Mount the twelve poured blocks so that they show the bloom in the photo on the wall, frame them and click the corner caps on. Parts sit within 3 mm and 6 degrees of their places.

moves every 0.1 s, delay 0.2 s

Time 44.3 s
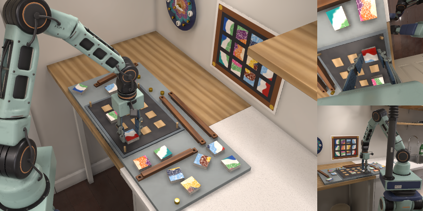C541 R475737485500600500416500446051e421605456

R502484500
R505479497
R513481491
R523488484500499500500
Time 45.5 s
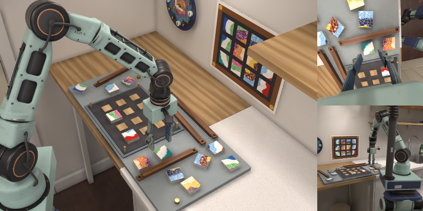C541 R503729467499600500418499443059e434605450

R501509499500500500500
R499504500
hold
hold
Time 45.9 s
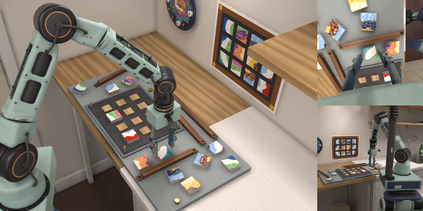C541 R505734466499600500418499443059e438608452

R500500500
R500503500
R500509500
R500512500
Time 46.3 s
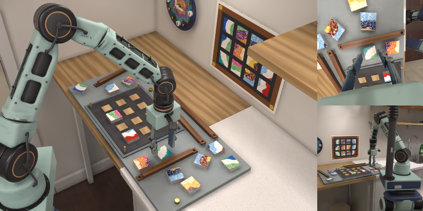C541 R505734466499600500418499443059e438608452

R501510500500500499500
R500508500
hold
R500502500500500500484
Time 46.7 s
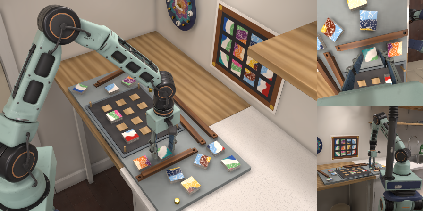C541 R505738466500600500418500443059e439610454

hold
hold
hold
hold
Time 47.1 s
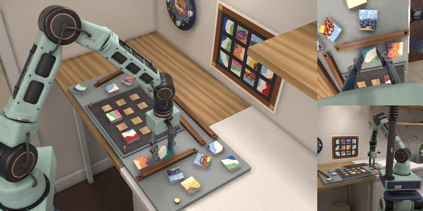C541 R505739466500600500418500443048e440611454

hold
R500497500500500500493
R500492500500500500504
R500484501500499500500
R499475502500497500500
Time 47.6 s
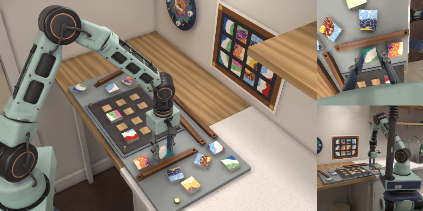C541 R505739466500600500418500443047e439610454

R494473506500491500500
R488478512500482500500
R481487520499471501500
R475495527499460501500
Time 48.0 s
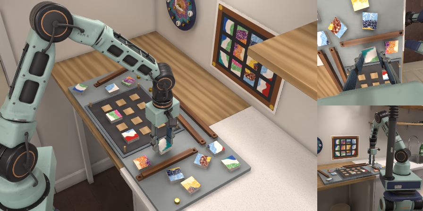C541 R504729467500600500422500437047e435606450

R471499531500454500500
R470500531500453500500
R470500532500452501500
R470500532501453501500e493498502
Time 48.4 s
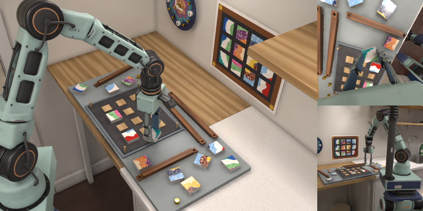C541 R494726478500600499467499406047e430603447

R469500532501452501500e493499503
R469500532500452500500
R470500531500452500500
R470500532500452501500
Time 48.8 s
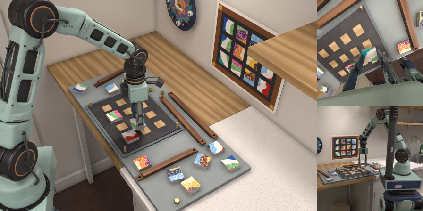C541 R481726492500600500539500408047e427602448

R470501531500452501500
R470501532501452500500
R470500532501452500500
R470499532501452500500
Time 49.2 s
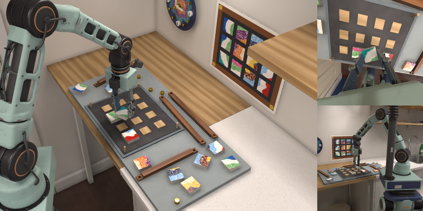C541 R468726506500600499590500457047e426603450

R472501529500456501500
R475502525500461501500
R483506519501472500500
R490514511501484500500
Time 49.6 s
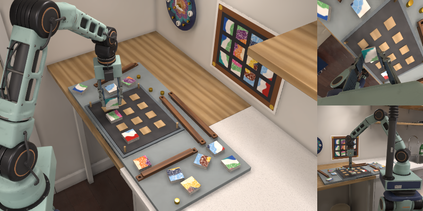C541 R455726520500600499596500527047e427605454

R495518505500492500500
R499515502500497500500e499506508
R500510500
R500506499
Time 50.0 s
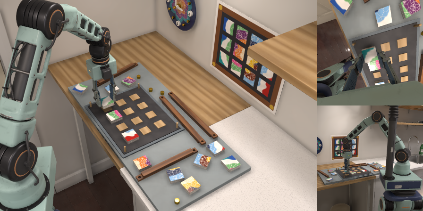C541 R450731526500600500584500554047e428609458

R500503499
R500501500
hold
hold
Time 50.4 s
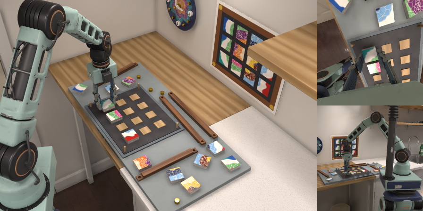C541 R450734526500600500584500554047e428610460

hold
R500504500
R500508500
R500509500
R500506500
R500503500
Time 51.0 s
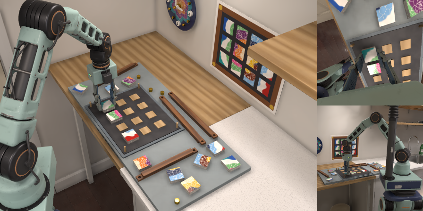C541 R450736526500600500584500554047e428611461

hold
hold
R500500500
hold
hold
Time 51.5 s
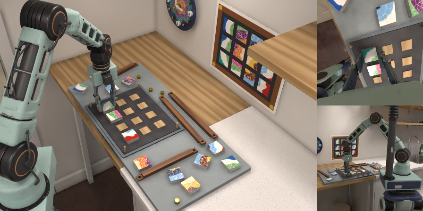C541 R450737526500600500584500554047e429611461

hold
R500500500500500500510
R500500500500500500504
hold
hold
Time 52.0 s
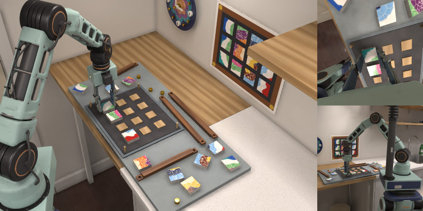C541 R450737526500600500584500554049e428611461

R500498500
R500492500
R498485502500501500500
R494480506500505500500
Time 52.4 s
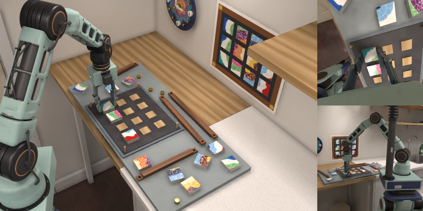C541 R450737526500600500584500554051e428611461

R486480513500513500500
R475487525500523500500
R465495534500532500508
R459500540500538500500
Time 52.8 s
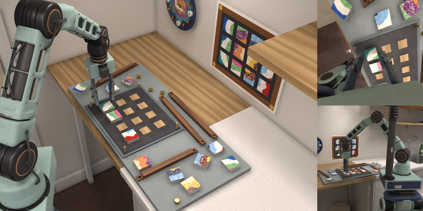C541 R447729529500600500589500546051e425609459

R457501542500540500500
R458500541500539500500
R463502536501534500500
R474508525501525500500
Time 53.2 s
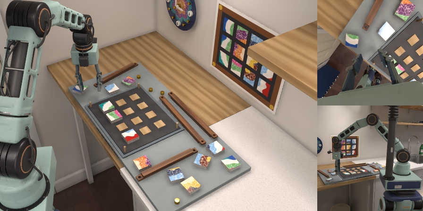C541 R430728545500600499600500494059e415615470

R485512515501515500500
R494514507501507500500
R499512502
hold
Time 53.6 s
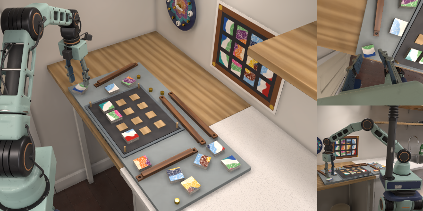C541 R418731557501600499590499456059e407624478

hold
R500500499
hold
hold
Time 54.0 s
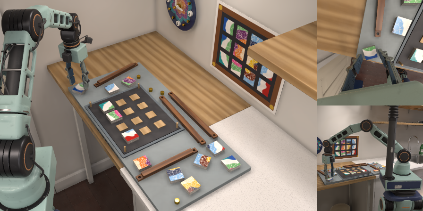C541 R418734558501600500589499455059e407625479

R501505500
R501511500
R500512500
R500509500500499501500
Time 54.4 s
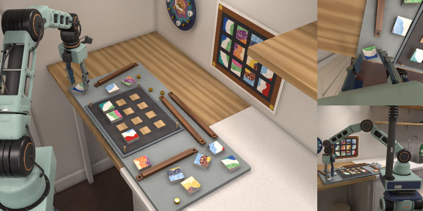C541 R418734558501600500589500455059e407625479

R500506500
R500504500500500500484
hold
R500500500
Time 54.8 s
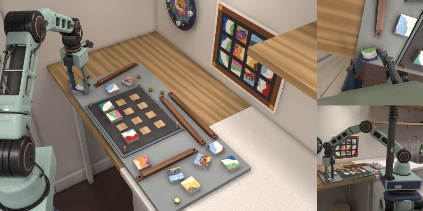C541 R418739558500600500590500455059e408627481

hold
hold
hold
R500499500500500500493
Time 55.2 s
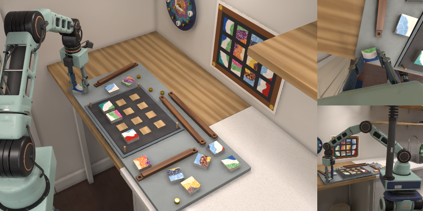C541 R418739558500600500589500455047e408627481

R500495500500500500504
R500488500
R502478500500502500500
R506472499500506500500e497489492
R515475496500515500500
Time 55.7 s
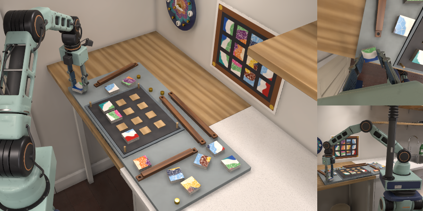C541 R418735558500600500589500455047e408626480

R524483494499526500500
R536492491499537500500
R545498490500545500500
R548500489500548500500
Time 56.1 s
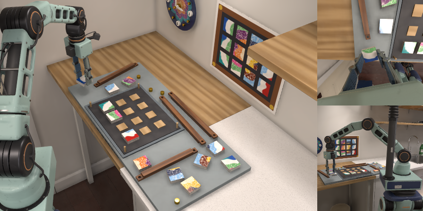C541 R426726555500600499572499430047e408622477

R548500488500549500500
R548500489500549499500
R549500488500550499500
R548500489500549499500
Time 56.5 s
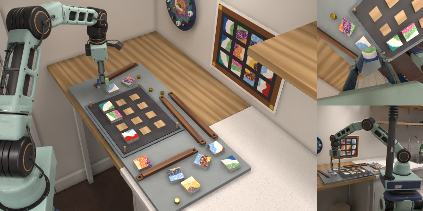C541 R447726550500600499507499400047e412622476

R548500489500549499500e511510506
R542501490501544500500e510511507
R534503491501536500500e510510505
R523509495500524499500e509510505
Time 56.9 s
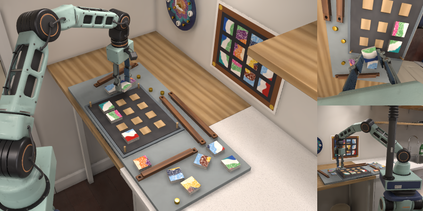C541 R468726545500600499438499422047e418625478

R512516498500513499500e506509506
R505518499500505499500e502507505
R502514499e501506504
R500508499500500500500
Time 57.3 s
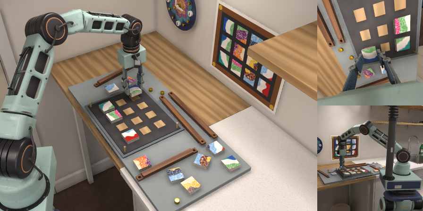C541 R476731543500600499416500445047e422630481

R499505500
hold
hold
hold
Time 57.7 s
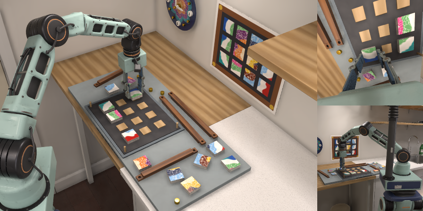C541 R477734543500600499416500446047e422631482

R500504500
R500508500
R500509500
R500506500
hold
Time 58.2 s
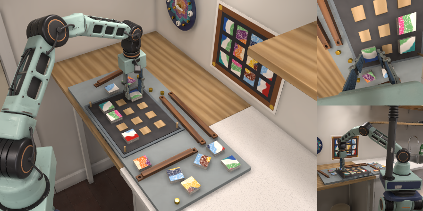C541 R476736543500600499416500445047e422632482

hold
R500500500
hold
hold
hold
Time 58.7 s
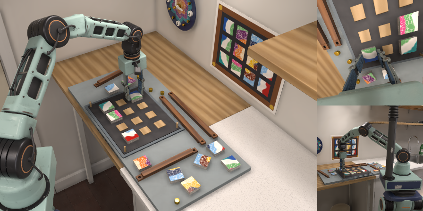C541 R477737543500600499416500445047e422633482

R500500500500500500510
R500500500500500500504
hold
hold
R500498500
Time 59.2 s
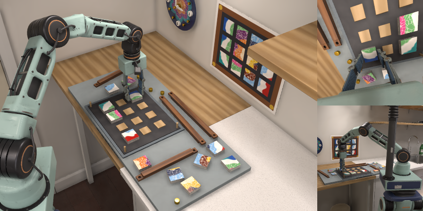C541 R477737543500600499416500445051e422633482

R500492500
R498487502
R493484504
R485486509
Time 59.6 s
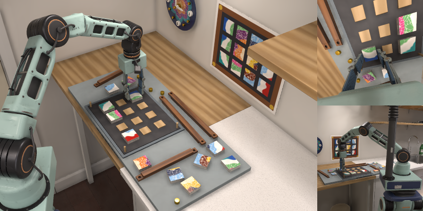C541 R477735543500600500416500445051e422632482

R472492516500499500500
R461498522500499500508
R456500525500499500500
R460501523
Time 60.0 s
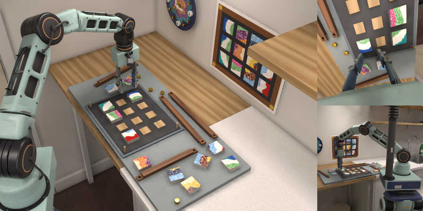C541 R467730548500600500417500445051e418630482

R471503516
R483505509
R493508504
R498509501
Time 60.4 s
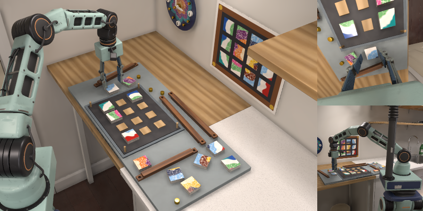C541 R453731557501600499417500444059e411633484

R500506500
hold
hold
R501505500
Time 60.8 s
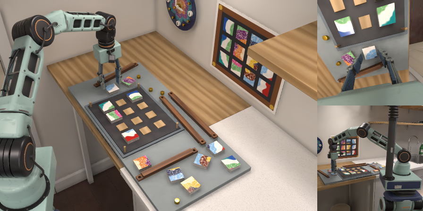C541 R451734557500600500417500444059e410634485

R501511500
R501512500
R500509500
R500506500
R500504500500500500484
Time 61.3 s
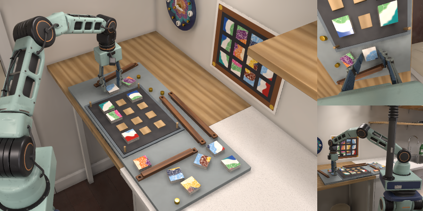C541 R452737557500600500417500444059e411636486

hold
hold
hold
R500499500
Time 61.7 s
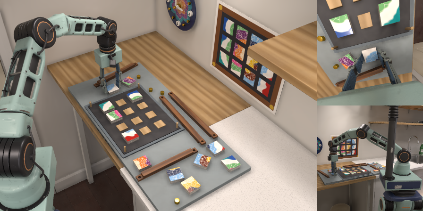C541 R452739557500600500417500444047e411637486

R500494500500500500493
R500488500500500500504
R502478498
R505472494
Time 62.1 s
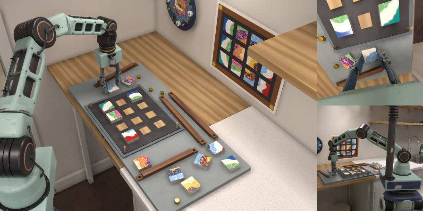C541 R452738557500600500417500444047e411636486

R514475485
R523483476
R532492466e509483487
R539497459e512484487
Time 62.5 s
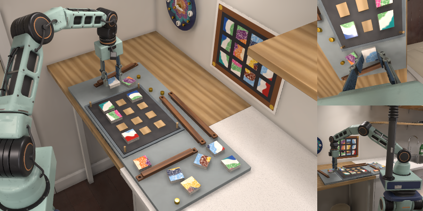C541 R455728554500600500417500444047e411630482

R541500456499501500500
R542500456
R541500456
R541500456
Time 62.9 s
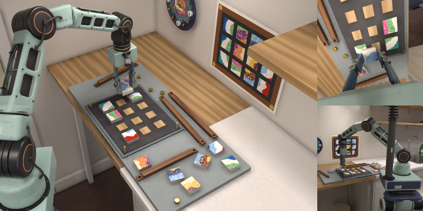C541 R470726537500600500417500445047e416622476

R541500456
R540500458500501500500
R537501461
R531502468
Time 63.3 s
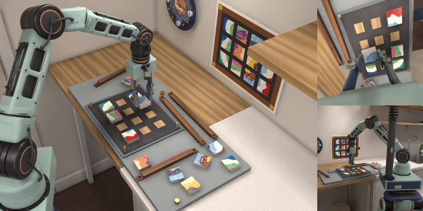C541 R488726518500600500417500445047e425617469

R521509478
R511516488
R504518495
R501514499
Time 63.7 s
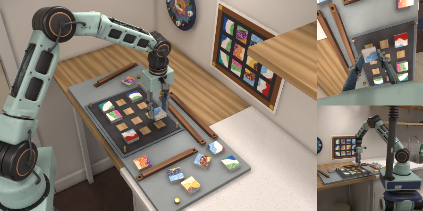C541 R501728503499600500416499445047e433617465

R500509500
R500505500
hold
hold
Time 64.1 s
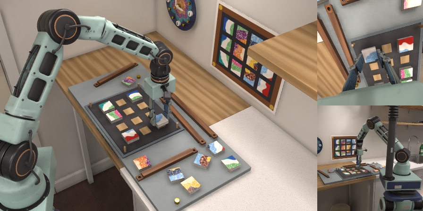C541 R502734502499600500416499445047e435619467

hold
R500504500
R500508500
R500508500
R499505500
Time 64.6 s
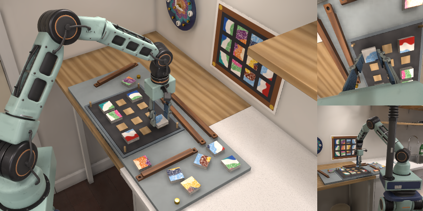C541 R502735502500600500416499445047e436619467

R500503500
R500502500
hold
hold
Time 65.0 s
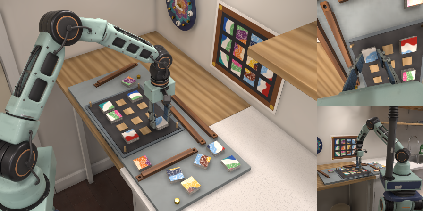C541 R502737502500600500416500445047e436620468

R500500500
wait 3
R500500500500500500510
R500500500500500500504
hold
hold
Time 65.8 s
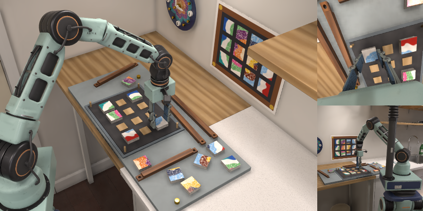C541 R502737502500600500416500445050e436620468

R500498500
R500492500
R502485499500501500500
R505479494500504500500
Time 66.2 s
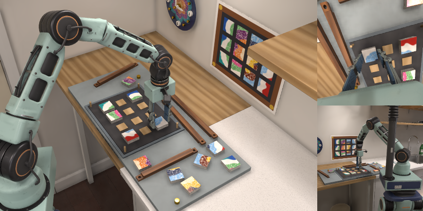C541 R502737502500600500416499445051e436620468

R512479486500509500500
R522487473500517500500
R531496463500523500506
R537499455500528500500
